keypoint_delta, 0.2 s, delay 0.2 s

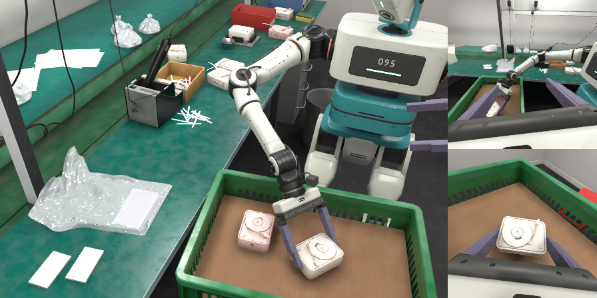R 266 876 688, 36 71 -60, -86 0 -51, 115. L 477 551 824, -91 29 28, 24 -17 95, 128. Camera 1603, 1 61 79, 100 -2 0

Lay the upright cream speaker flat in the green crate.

R499511501487501492512500506 L500500500
